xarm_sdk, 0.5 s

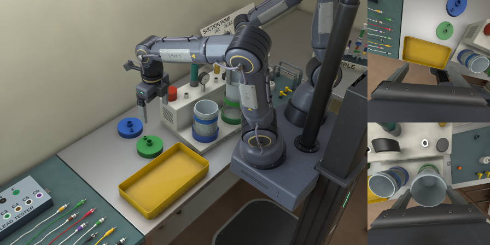R 344 -67 238, 0 0 -100, -10 -99 0, 91. L 351 376 324, 0 0 -100, 17 -98 0, 103. Base. Camera -383 999 1121, 52 -54 -66, -72 -70 0
right.set_servo_cartesian([343.8, -66.9, 237.9, 179.7, 0.2, -5.8])
right.set_gripper_position(706)
left.set_servo_cartesian([350.9, 376.4, 324.0, 179.8, 0.2, 10.0])
left.set_gripper_position(795)
base.move(0.0, 0.0, 0.0)

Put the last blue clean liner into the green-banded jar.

right.set_servo_cartesian([343.7, -67.3, 175.7, 179.8, 0.1, -5.8])
right.set_gripper_position(694)
left.set_servo_cartesian([350.8, 376.5, 324.0, 179.8, 0.2, 10.0])
